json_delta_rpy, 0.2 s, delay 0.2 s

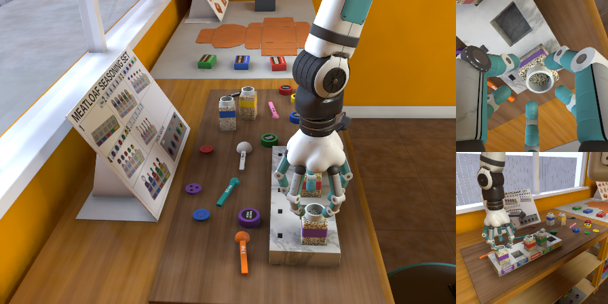R 512 174 133, 0 -1 -100, 13 99 -1, 61, tips 0 -37 146, 36 -12 146, 23 32 147, -23 31 146, -35 -11 146. Base. Camera 671 837 660, -1 -85 -53, -100 4 -4

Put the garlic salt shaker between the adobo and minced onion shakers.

{"arm": {"position": {"x": 15.7, "y": -55.4, "z": 4.7}, "grip": 0.37}}
